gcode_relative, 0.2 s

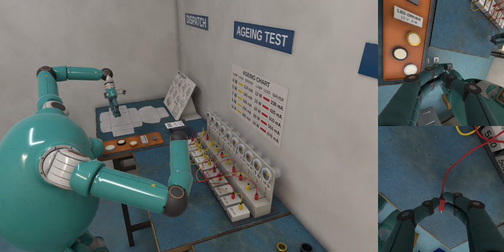R 442 -177 72, -2 0 -100, 65 -76 -1, 6, tips 0 -10 144, 12 12 146, -12 13 146. L 360 395 230, -2 -51 -86, -3 -86 51, 0, tips 0 5 144, 12 -3 146, -12 -3 146. Base. Camera 36 -984 824, 44 78 -45, 86 -51 -3

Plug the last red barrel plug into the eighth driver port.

T1 G91 G1 X4.6 Y-8.5 Z11.3 A-0.6 B-3.5 C15.8 S0.0
T2 G91 G1 X0.0 Y0.0 Z0.0 A0.0 B0.0 C0.0 S0.5
